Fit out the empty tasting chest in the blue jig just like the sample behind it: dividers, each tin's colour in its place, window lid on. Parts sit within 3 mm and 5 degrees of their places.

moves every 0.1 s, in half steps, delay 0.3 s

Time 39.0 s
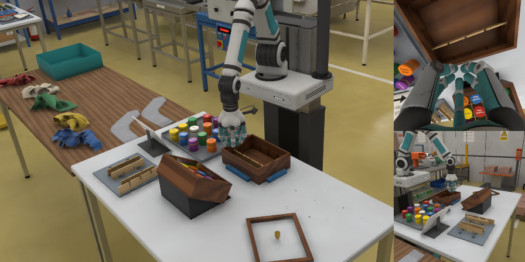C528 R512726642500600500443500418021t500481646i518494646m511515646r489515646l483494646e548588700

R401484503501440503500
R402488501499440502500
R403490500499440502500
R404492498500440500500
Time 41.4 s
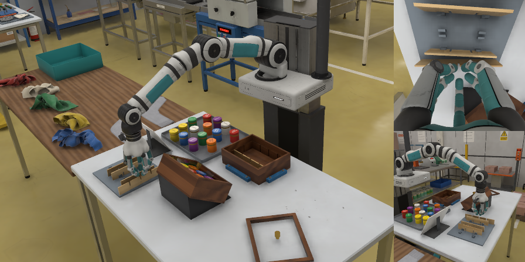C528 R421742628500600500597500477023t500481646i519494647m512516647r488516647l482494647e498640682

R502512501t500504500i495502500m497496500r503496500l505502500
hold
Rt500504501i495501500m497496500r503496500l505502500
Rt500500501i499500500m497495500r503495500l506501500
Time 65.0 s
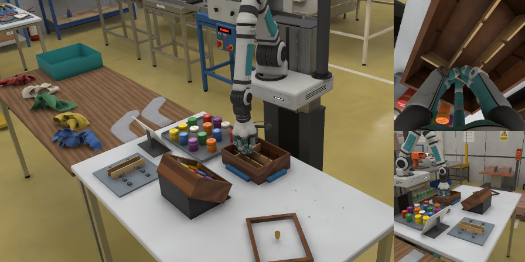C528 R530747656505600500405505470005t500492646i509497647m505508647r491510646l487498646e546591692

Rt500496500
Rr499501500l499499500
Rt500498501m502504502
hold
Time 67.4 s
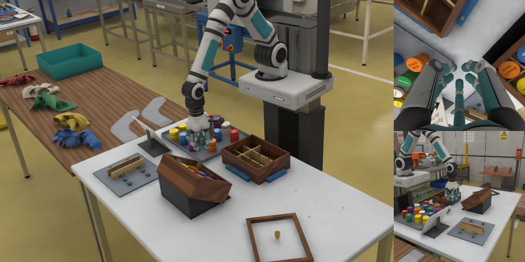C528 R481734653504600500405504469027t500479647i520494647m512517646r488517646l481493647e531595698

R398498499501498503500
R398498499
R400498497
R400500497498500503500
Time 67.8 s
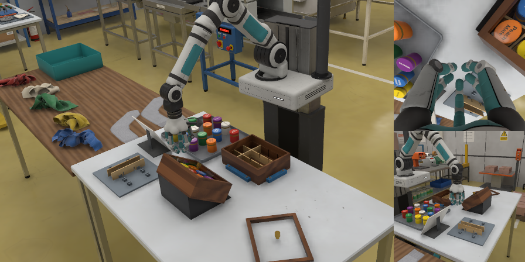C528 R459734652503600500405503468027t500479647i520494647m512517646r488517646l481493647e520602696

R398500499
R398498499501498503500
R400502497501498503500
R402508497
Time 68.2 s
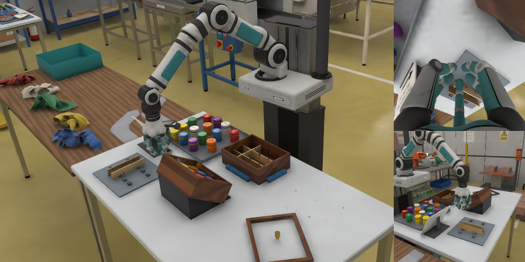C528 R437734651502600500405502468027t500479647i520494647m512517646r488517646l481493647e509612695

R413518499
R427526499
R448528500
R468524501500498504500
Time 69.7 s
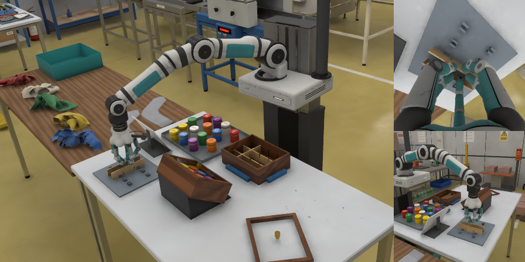C528 R405741650500600500406500466027t500479647i520494647m512517646r488517646l481493647e491644692

R502516501
R502532501
R502536501
R500524500
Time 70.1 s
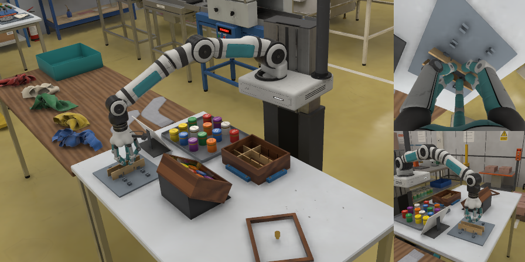C528 R405742650500600500406500466027t500479647i520494647m512517646r488517646l481493647e491643692

R502512501
hold
R503498502
Rt500502500i498500500m499499500r501499500l502501500
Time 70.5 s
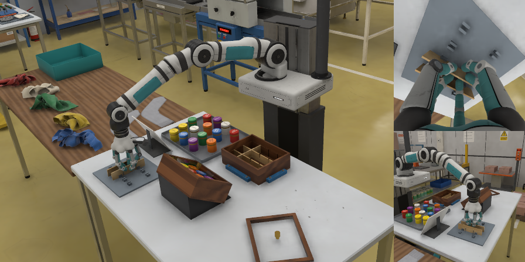C528 R405749650500600500406500466027t500479647i520494647m512517646r488517646l481493647e490648692

Rt500505500i495501500m497496500r502496500l505502500
hold
Rt500505500i495502500m497496500r503496500l505502500
Rt500505500i495502500m497496500r503496500l505502500
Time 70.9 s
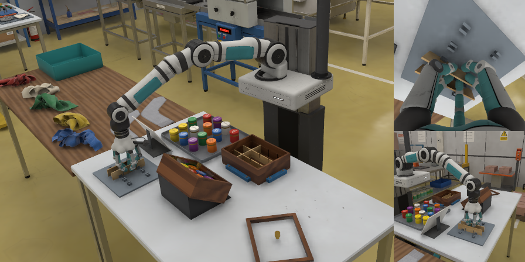C528 R405749650500600500406500466025t500480647i519494647m512517646r488517646l481494647e490648692

Rt500505500i495502500m497496500r503496500l500500499
Rt500506500i495502500m497495500r501500500
Rt500506499i494502499m496495499r500500499l500499499
Rt500507499i494502500m496495499
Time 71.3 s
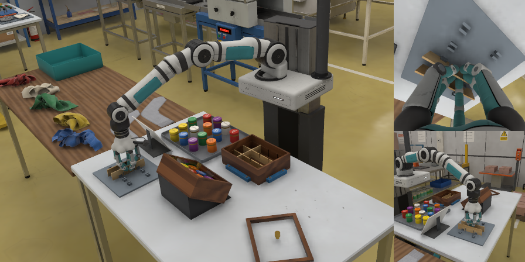C528 R405749650500600500406500466015t500485647i513496647m509512647r490513647l485496648e490648692

Rt500507499i492502501m495494500
Rt500507499m495493501
Rt500505497i491502497m494492498r504496498l505501498
Rt500510493i486504488m492488489r508491494l512503494
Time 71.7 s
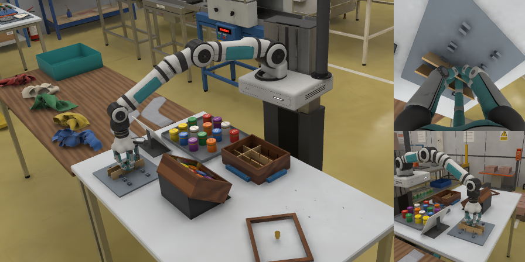C528 R405749650500600500406500466011t500489648i510497649m507510648r489513647l483495647e490648692

Rt500515490i479506483m488483483r512485490l518505490
R501494503t500516490i479507483m488482483r512485489l518505489
R501480503i479506485
R502462501t500514491m489483486r512488490
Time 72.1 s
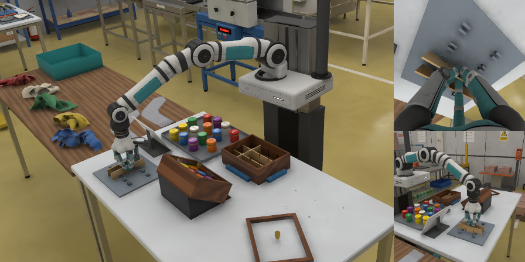C528 R405749650500600500406500466007t500491648i508498649m505508649r490511646l485497646e490648692

R503440502
R509422501
R534418503500498500500
R564428503
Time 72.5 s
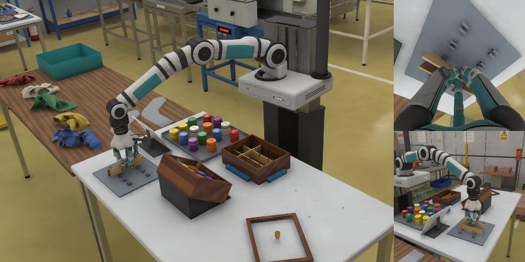C528 R405744650500600500406500466005t500492647i508498648m505508647r490510646l487498645e490645692

R588450507500496500500
R600472511
R605484515501496498500
R606488513501494498500
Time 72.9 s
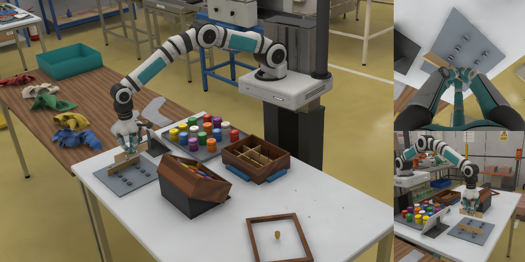C528 R414728650500600500406499465005t500492647i508498648m505508647r490510646l487498645e496629694

R606490513
R606492513501496498500
R604494512501494498500
R606496509498494499500
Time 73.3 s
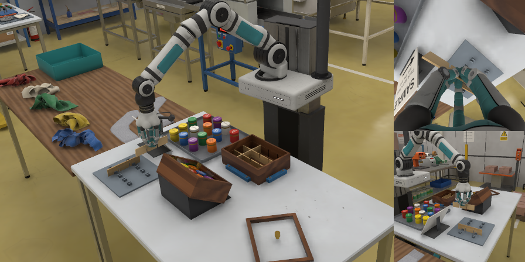C528 R436725653499600500408499462005t500492647i508498648m505508647r490510646l487498645e510610697

R606498506498494499500
R605498503501494498500
R604498500501496498500
R605500499499496497500
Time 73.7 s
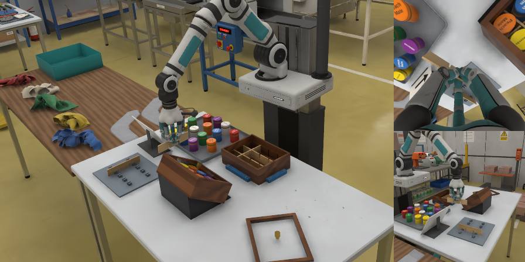C528 R459724655499600500409499458005t500492647i508498648m505508647r490510646l487498645e523598700

R606500494499494497500
R604502490500494500500
R604502486500494500500
R602504485
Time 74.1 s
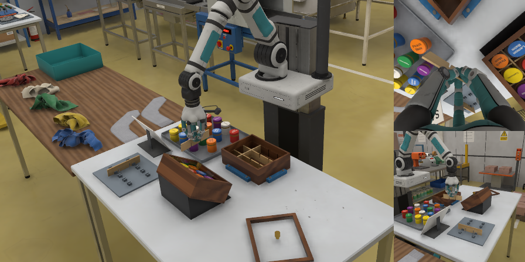C528 R482725654500600500411500455005t500492647i508498648m505508647r490510646l487498645e535591702

R603506483499496497500
R602508482499494497500
R602508482
R601510484498496499500
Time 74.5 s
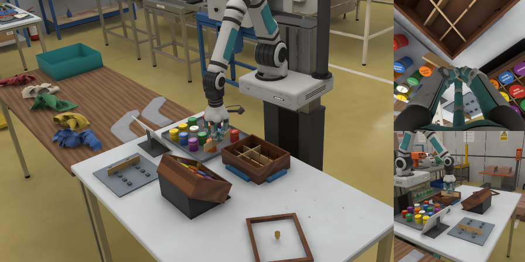C528 R504726651499600500412499452005t500492647i508498648m505508647r490510646l487498645e545587704

R594512487
R583512489499498497500
R564508493499498497500
R542506498
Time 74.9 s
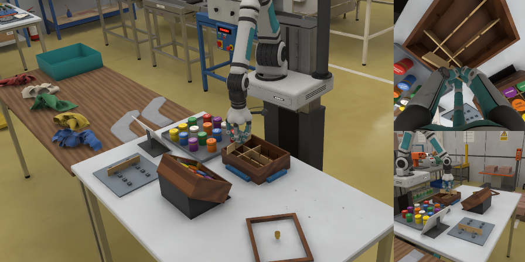C528 R526728647499600500414499449005t500492647i508498648m505508647r490510646l487498645e553585704

R519502500
R506500502
hold
hold
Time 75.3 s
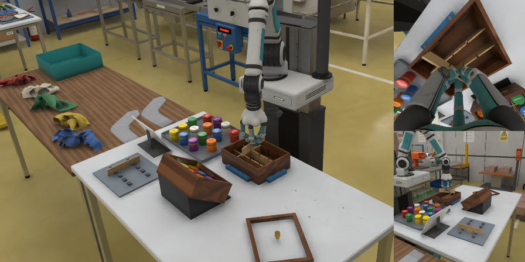C528 R538730645500600500415500448005t500492647i508498648m505508647r490510646l487498645e557585702

hold
hold
R498498503
hold
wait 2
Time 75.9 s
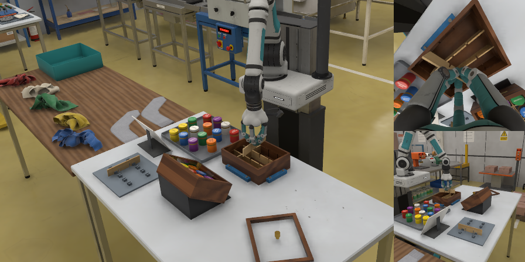C528 R538730645500600500415500448005t500492647i508498648m505508647r490510646l487498645e557585702

R500506504497498493500
R498514506495498490500
R497520505495498492500
R499520502498502496500
R499518502498514499500
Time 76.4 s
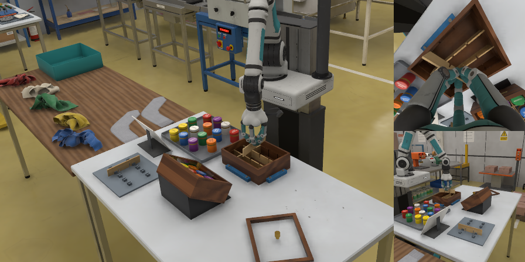C528 R538731646502600499415501447005t500492647i508498648m505508647r490510646l487498645e557585702

R499514502500526500500
R501510503501532498500
R500510500501530498500
R501512498501518498500
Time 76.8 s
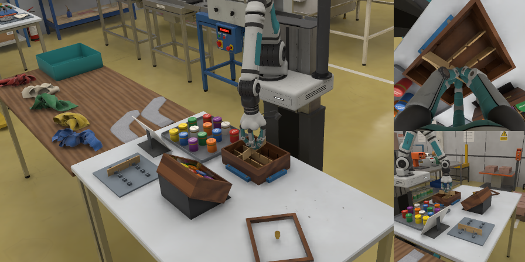C528 R538735646506600497413504450005t500492647i508498648m505508647r490510646l487498645e554587699

R501514498501506498500
R500512500
R499508502
R498504503
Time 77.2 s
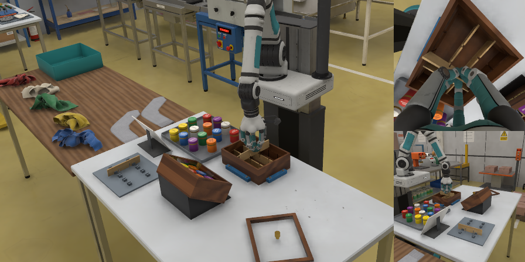C528 R538738645507600497405505468005t500492647i508498648m505508647r490510646l487498645e553588696

R496500507
R496498507
R497498508
R498502506499500502500
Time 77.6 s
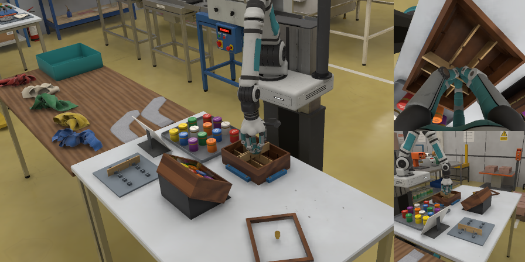C528 R538740645507600497405506469005t500492647i508498648m505508647r490510646l487498645e552589694

R500502504498500503500
R502502501
R504502498
R505500496
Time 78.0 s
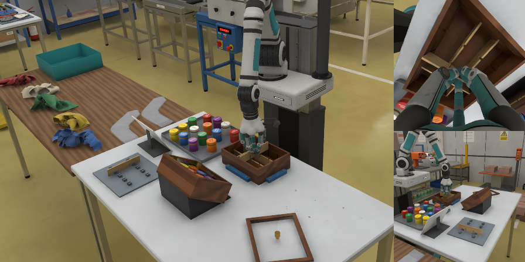C528 R537740646506600497405505469005t500492647i508498648m505508647r491510645l487498645e552589694

R504500498
hold
hold
R500500504
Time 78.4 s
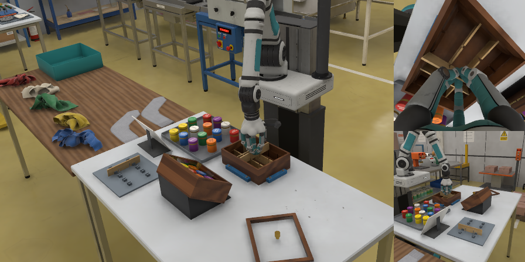C528 R538741645505600496405504468005t500492647i508498648m505508647r490510646l487498645e553589693

R498500506
R496500507
R496498507
R500498504
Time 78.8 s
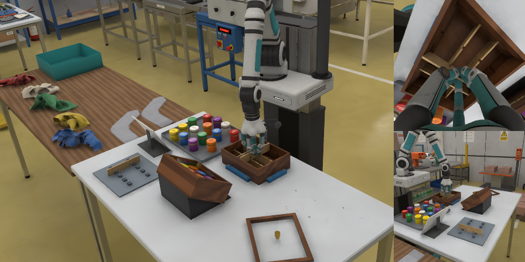C528 R538741645505600496405504469005t500492647i508498648m505508647r490510646l487498645e553589693

R502498501
hold
hold
hold
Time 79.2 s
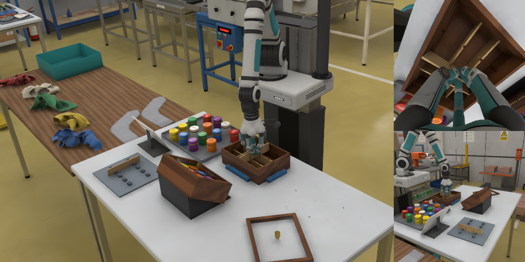C528 R538741646506600496405504469005t500492647i508498648m505508647r490510646l487498645e552589694

R501506503499500502500
R502514501501500503500
R501518503
R501516503
R499514502
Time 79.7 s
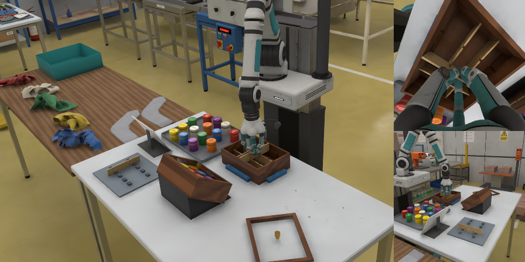C528 R538742646505600496405504468005t500492647i508498648m505508647r490510646l487498645e552590693

R499512502
R501508503
R501504503t500513492i480506486m489483487r511488490
Rt500507494i487503490m493489490r508492493l511501493
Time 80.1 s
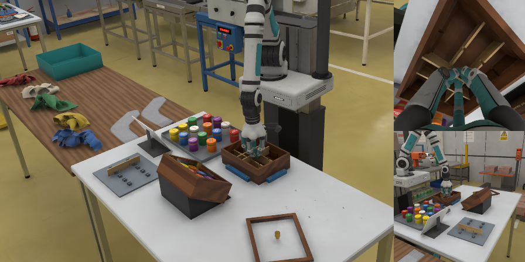C528 R538746646504600497405503468005t500492647i508498648m505508647r490510646l487498645e551592689

Rt500496498i500499496m500499496r503500498l502498498
Rt500489500i510496499m506507499r499506501l495496501
Rt500489501i510496500m506508501r498507502l495496502
Rt500490501m505507501r498507502l495496502
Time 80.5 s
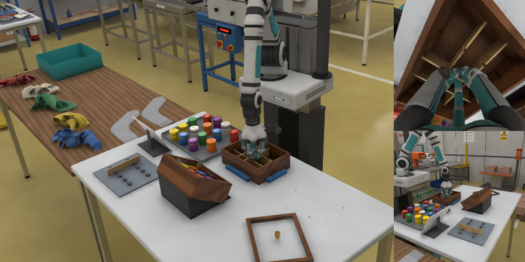C528 R538747646504600497405503469005t500492647i508498648m505508647r490510645l486498645e551592688

Rt500493501r499504501l497498501
Rt500493501m502504501r500501500l499500500
Rt500493502m503505502
Rm503506503
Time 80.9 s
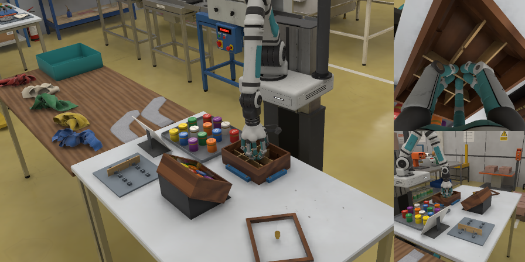C528 R538747645504600497405503469019t500483645i517494646m510513646r488516647l482494647e551592688

Rt500493504r500499500
Rm503507504
Rt500493504m504508504
hold
Rt500492504m504509504
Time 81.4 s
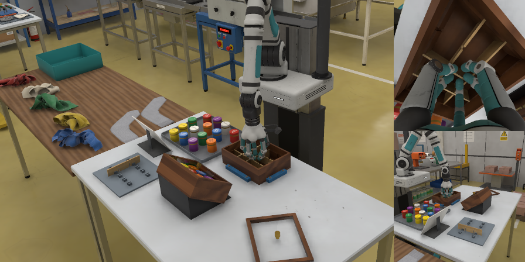C528 R538747645504600496405503468021t500481645i519494647m510513645r488517647l481494647e551592688

hold
Rt500491504m505510504
R501492503t500489504i501500500m506511504r499501500l499500500
R501474503m506512504
